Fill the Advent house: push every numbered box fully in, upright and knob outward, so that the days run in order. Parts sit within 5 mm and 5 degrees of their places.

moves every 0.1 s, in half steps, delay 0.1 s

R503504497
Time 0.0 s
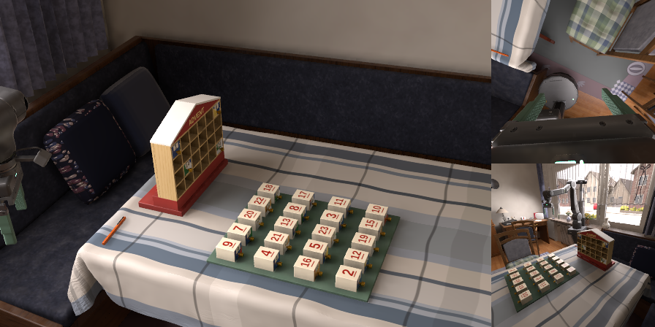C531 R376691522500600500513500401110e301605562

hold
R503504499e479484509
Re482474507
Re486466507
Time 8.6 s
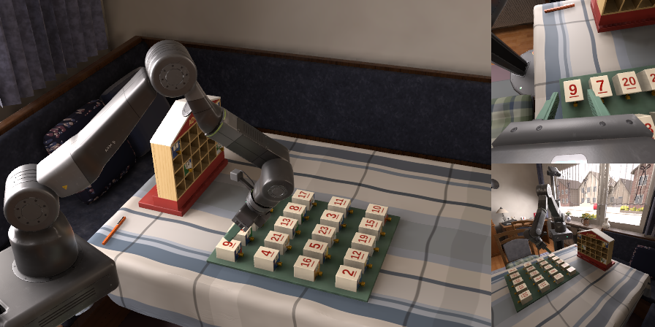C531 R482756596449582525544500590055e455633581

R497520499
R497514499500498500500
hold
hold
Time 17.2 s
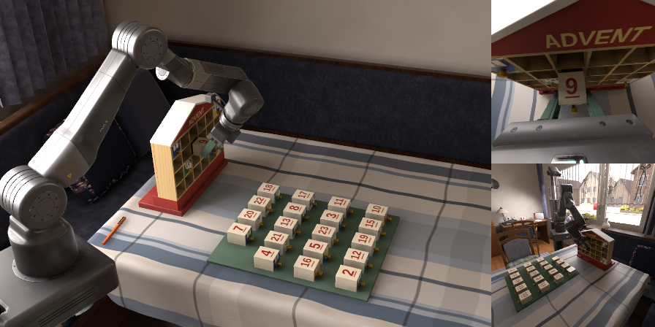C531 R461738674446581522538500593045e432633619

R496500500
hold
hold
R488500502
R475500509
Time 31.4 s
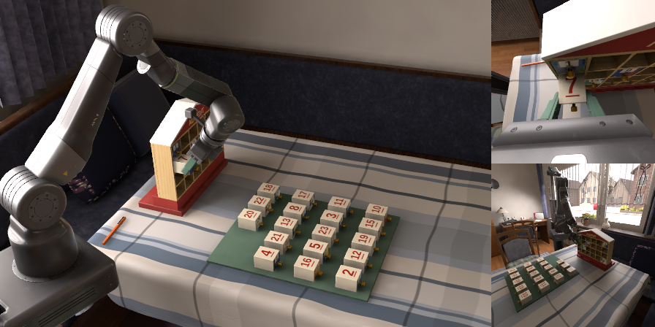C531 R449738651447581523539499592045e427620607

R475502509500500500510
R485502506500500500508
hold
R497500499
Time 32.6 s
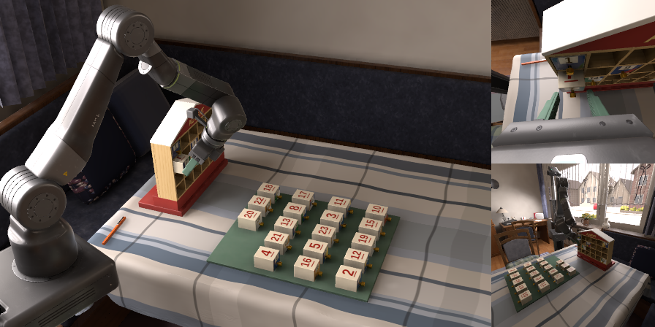C531 R451738650447581523539499592053e428620607

R497500499500502500496
hold
R499502498500500500500
R499502498500500500496
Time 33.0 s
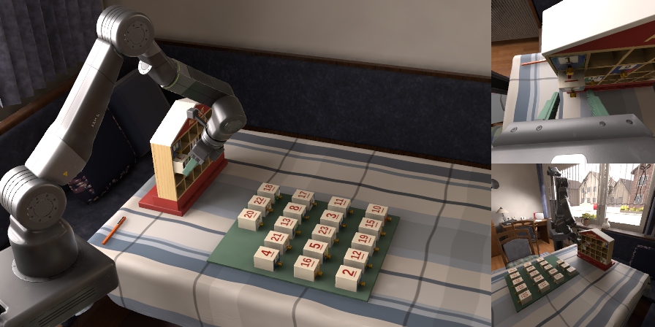C531 R451738650447581524540499592049e428620607

hold
R497500499500500500496
hold
R498500501500500500496
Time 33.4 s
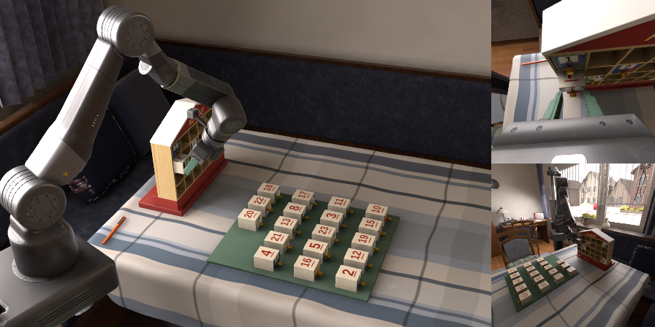C531 R451738650447581524540500592041e428620607

hold
R499502498500500500496
hold
R499502498500500500496
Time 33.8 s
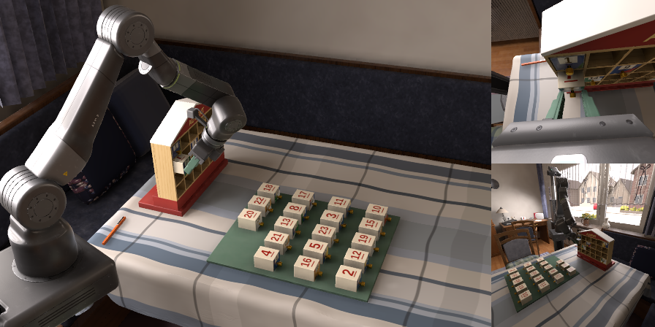C531 R451738650447581524540500592033e428620607

hold
R497500499500500500496
hold
R497500499500500500496
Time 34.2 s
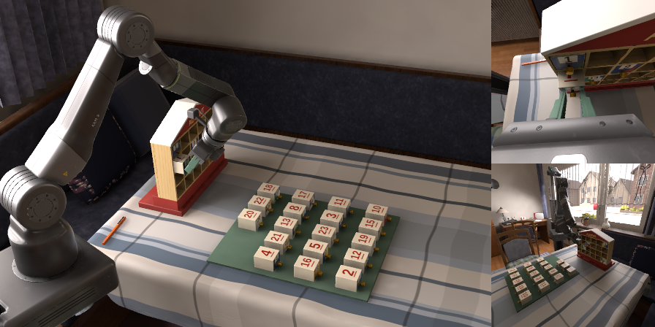C531 R451738650447581524540500592025e428620607

hold
hold
R497502499
R487502505
R475502509
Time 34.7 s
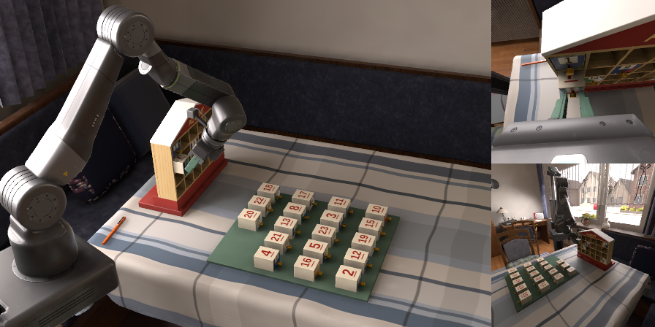C531 R451738650447581524540500592021e428620607

R468500512
R468500512
R473502510
R480502509
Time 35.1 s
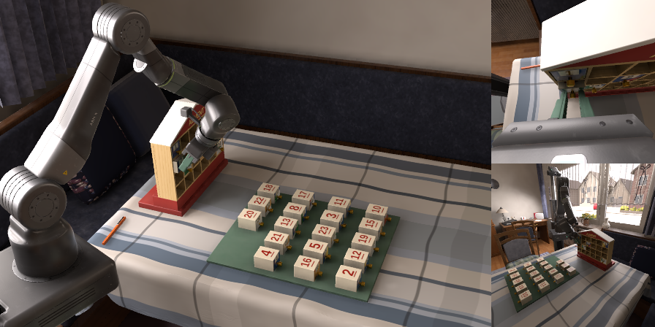C531 R446738652447581523540500592021e425619608

hold
R494502501
hold
hold
R518502491500500500534
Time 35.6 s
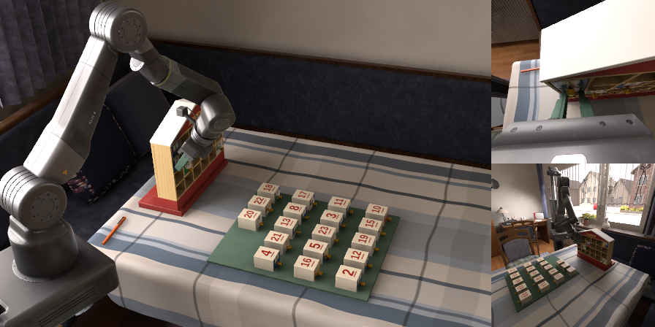C531 R443738653447581523540500592021e424618609

R543502479
R571504467
R588506458
R597510453
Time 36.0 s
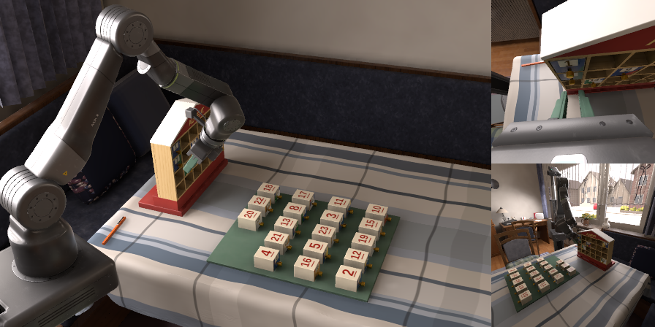C531 R452738649447581523540500592022e429621607

R597516453
R596522451
R595530452
R589540455
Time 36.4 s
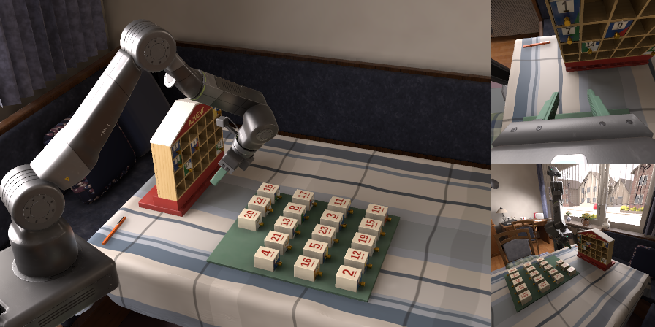C531 R471740640446581523540500592055e442629602

R580548460
R561556470
R540560481
R518552491
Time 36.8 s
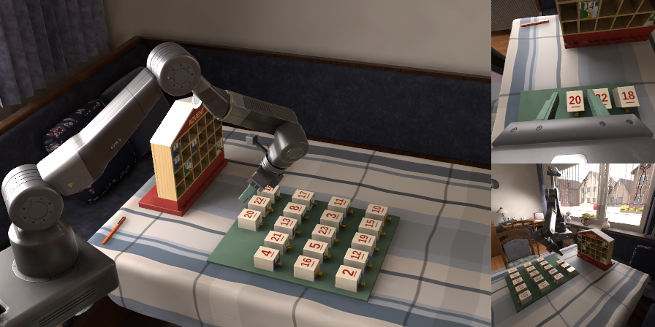C531 R492751630446581523540500592055e455643599

R504540495
R500526500
R498518501
hold
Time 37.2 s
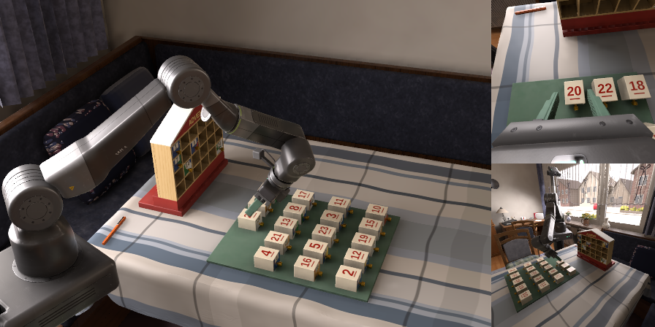C531 R494760629446581523540500592055e459650600

R497502499
hold
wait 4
R496500502
hold
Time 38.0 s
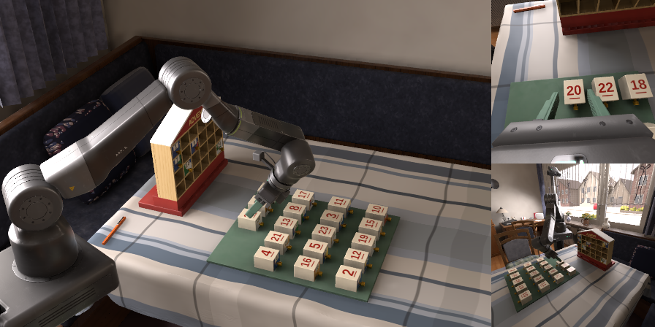C531 R494761629447581523540500592055e459650600

hold
hold
R500516500500498500500
R501532502
R501546502499498498500
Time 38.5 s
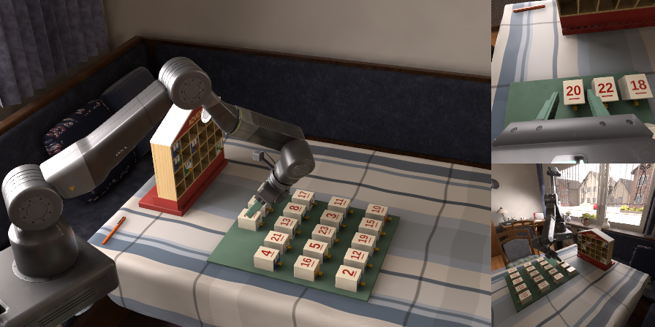C531 R494762629446581523540500592055e459651600

R500548500
R498540501
R497528499
R497516499
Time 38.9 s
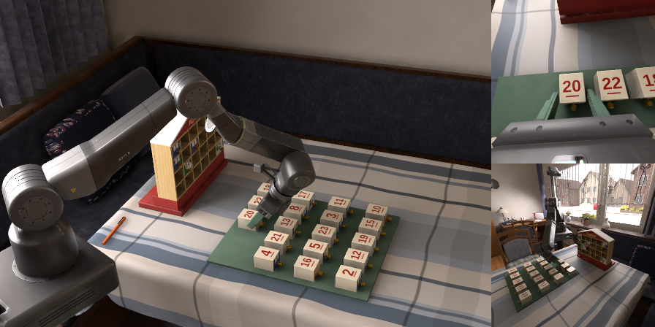C531 R495771630447582522539500592055e462658602

hold
hold
R498500501500500500496
hold
R497500499
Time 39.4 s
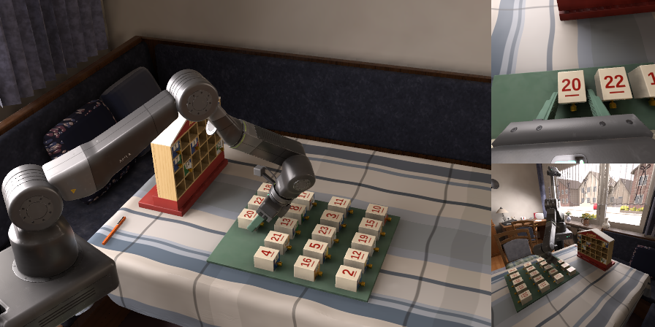C531 R495773630447582522539500592055e462659602

hold
R497500499502500499496
hold
R498500501500500500496
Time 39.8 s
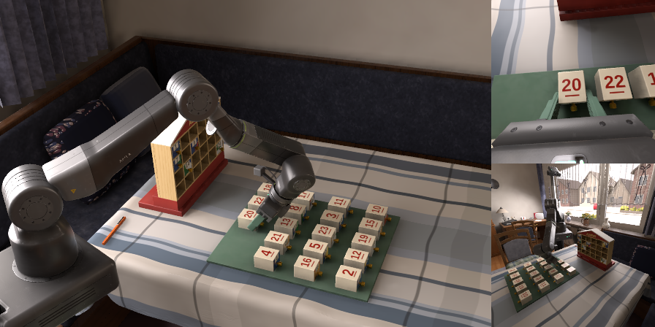C531 R495773630447581523539500592047e462659602

hold
hold
hold
R499476498500500500496
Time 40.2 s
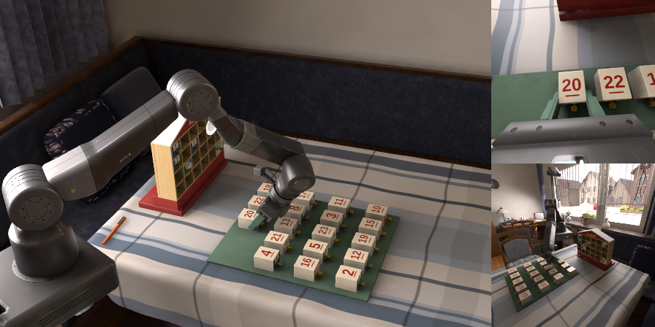C531 R495773630447581523539500592045e462659602

R497452499
R493436504
R486432512
R472442528
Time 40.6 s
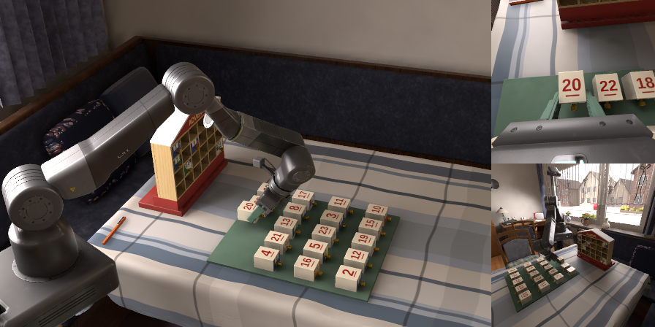C531 R495767630447581523539500592045e460653601

R456462546
R440486566
R428502577
R421514578500502500500
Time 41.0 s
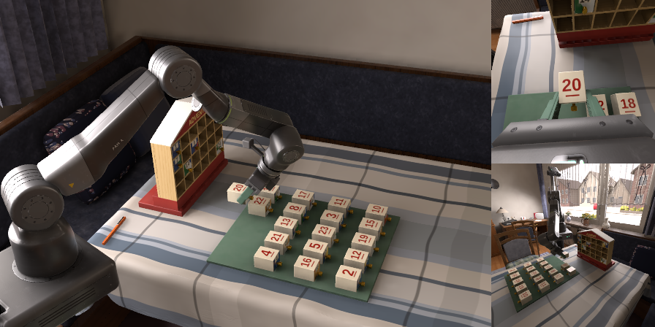C531 R486756640447581523539500592045e453644605

R422520571
R427520559
R436512545
R448506530
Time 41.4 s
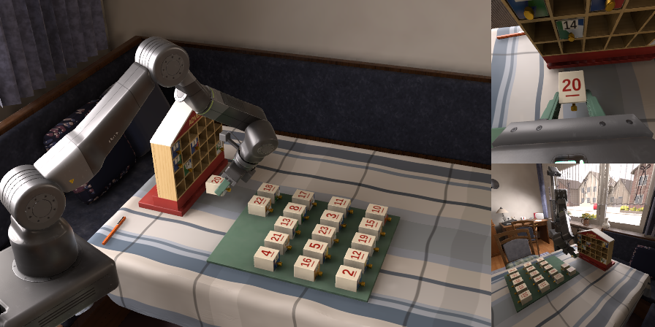C531 R471759654447582523539500592045e444642615

R460502519
R476500510
R485500506
R492502502
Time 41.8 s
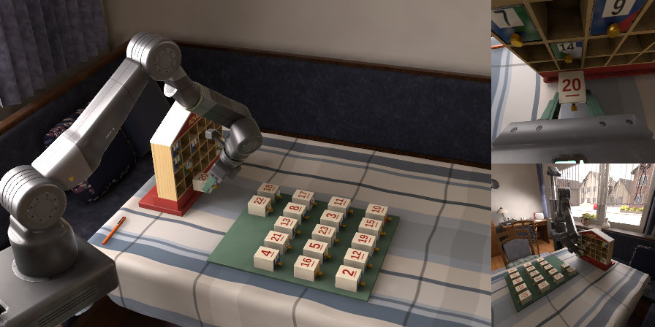C531 R461760660447582523540500592045e440640618

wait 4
R499500498
hold
R501500497
hold
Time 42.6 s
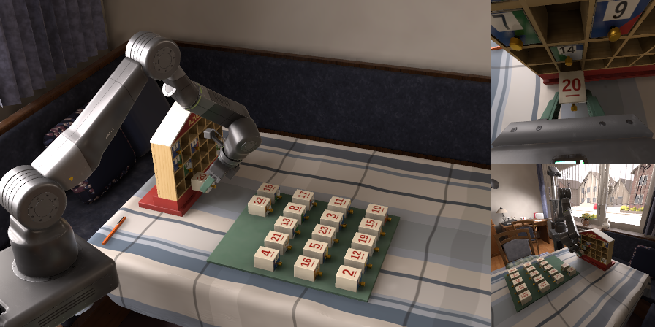C531 R460760660447581523540500592045e439640619

hold
hold
R486502503
R474502507500498500500
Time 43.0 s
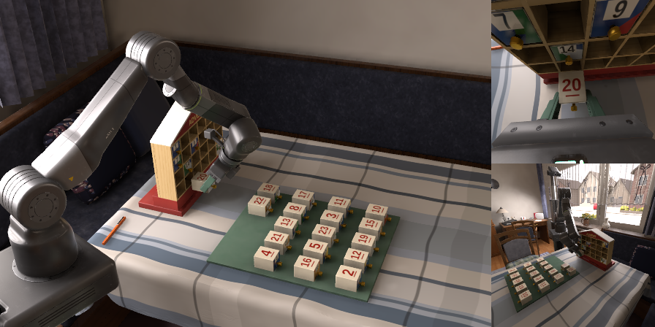C531 R460760660447581523540500592045e440640619

R472500508
R477500508
R487500505
hold
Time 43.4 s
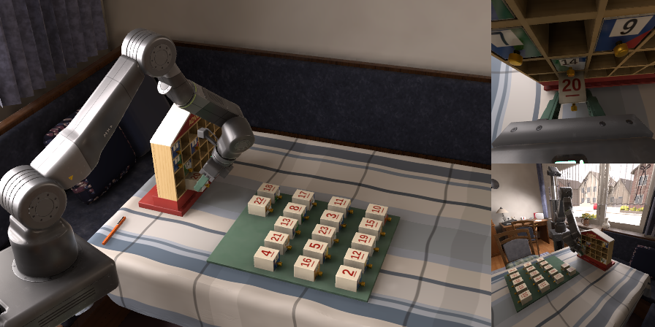C531 R455760662447582522539500592045e437639620

hold
R487502505
R473502510
R472500511
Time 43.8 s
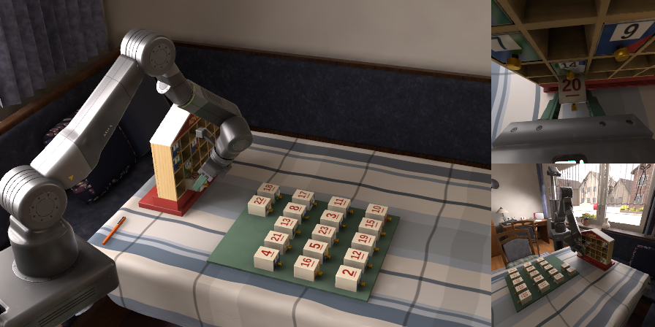C531 R453760663447581523539500592045e436639621

R477500508500500500510
R486500503500500500508
hold
R497502499
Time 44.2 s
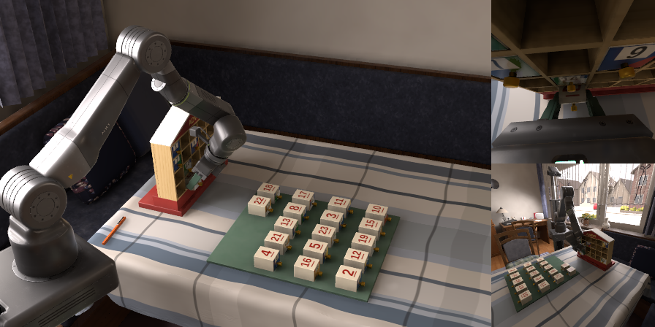C531 R450760664447582522539500592051e434637622

R502502499
R514502493
R527502486
R530502484
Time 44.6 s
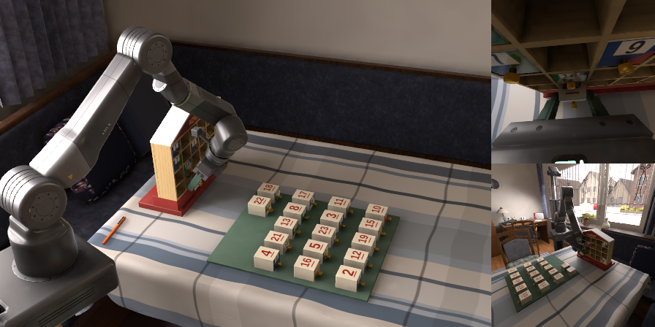C531 R451760664447582522539500592053e435638622

R526502489500502500500
R512502493
hold
hold
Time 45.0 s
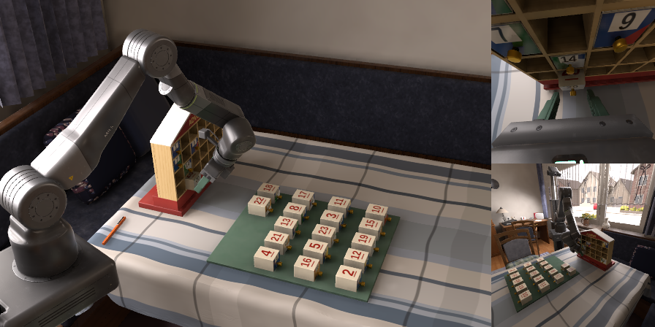C531 R456760662447581523540500592053e438639620

R499500498502500499496
hold
R500500500500500500500
hold
R497502499
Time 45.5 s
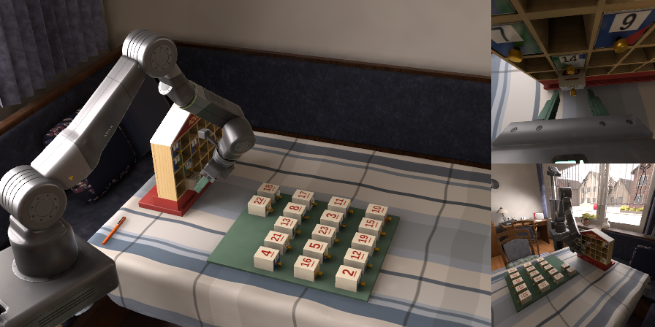C531 R456760662447581523540500592053e438639620

R497502499500500500496
hold
R499500498500500500496
hold
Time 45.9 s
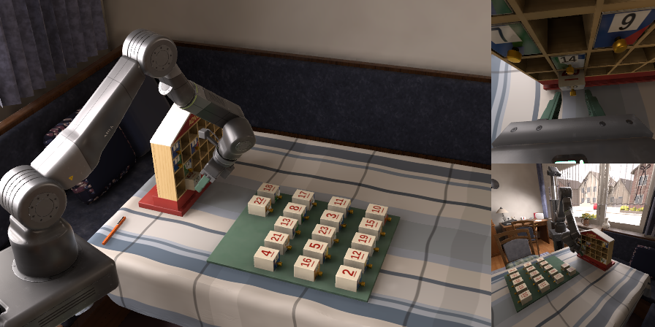C531 R456760662447581523540500592045e438639620

R499500498500500500496
hold
R497502499500500500496
hold
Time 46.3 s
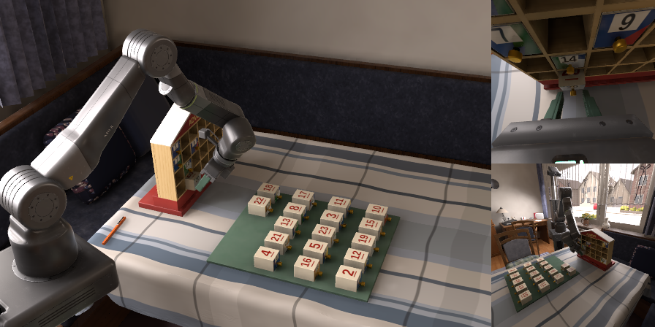C531 R456760662447581523540500592037e438639620

R498502501500500500496
R500500500
R499500498500500500496
hold
